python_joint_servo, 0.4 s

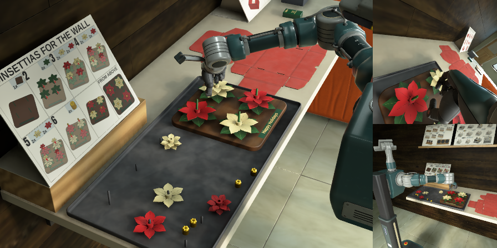R joints 89 58 -102 90 51 -81 100, 598 -388 104, 0 -1 -100, 49 -87 1, 14, tips 17 27 106, 17 68 107, 7 43 74, -10 41 65, -22 39 59. Torso joints 729. Base. Camera 32 806 955, 38 -71 -60, -88 -47 -1
arm.servo_j([1.559, 1.020, -1.789, 1.569, 0.898, -1.419, 1.742])
arm.gripper.move(0.014)
arm.move_thumb(0.017, 0.027, 0.106)
arm.move_index(0.017, 0.068, 0.107)
arm.move_middle(0.007, 0.043, 0.074)
arm.move_ring(-0.010, 0.041, 0.065)
arm.move_little(-0.022, 0.039, 0.059)
torso.move(0.729)
base.move(0.000, 0.000, 0.000)

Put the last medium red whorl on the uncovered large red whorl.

arm.servo_j([1.569, 0.876, -1.797, 1.719, 0.928, -1.587, 1.966])
arm.move_thumb(0.017, 0.026, 0.106)
arm.move_index(0.018, 0.068, 0.107)
arm.move_middle(0.007, 0.043, 0.073)
arm.move_little(-0.021, 0.039, 0.059)
torso.move(0.728)
